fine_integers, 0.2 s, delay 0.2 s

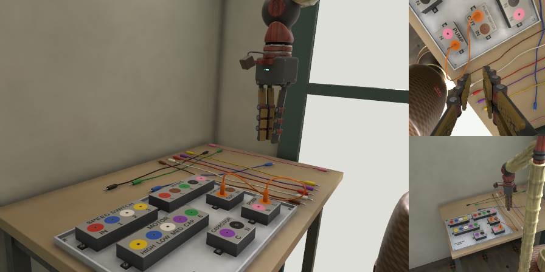R 453 106 174, -2 -3 -100, 94 -34 -1, 22. Camera 107 737 316, 65 -73 -22, -74 -67 6
45302,10616,17368,25595,17994,-454,2199

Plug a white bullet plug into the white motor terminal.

40918,5361,13937,29669,9242,-1700,2200
